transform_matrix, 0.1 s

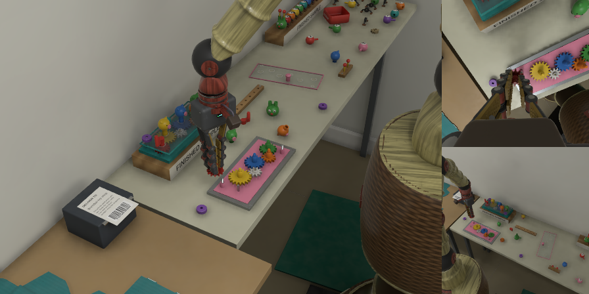R 558 131 97, 1 -1 -100, -62 -78 0, 12. Base. Camera 247 1080 931, 23 -75 -62, -96 -28 -2
matrix: 0.783 -0.622 0.006 0.558 -0.622 -0.783 -0.006 0.131 0.009 0.001 -1.000 0.097; gripper: 0.012
base: 0.000 0.000 0.000

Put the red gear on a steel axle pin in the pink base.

matrix: 0.793 -0.610 -0.001 0.516 -0.610 -0.793 -0.007 0.127 0.003 0.006 -1.000 0.082; gripper: 0.007
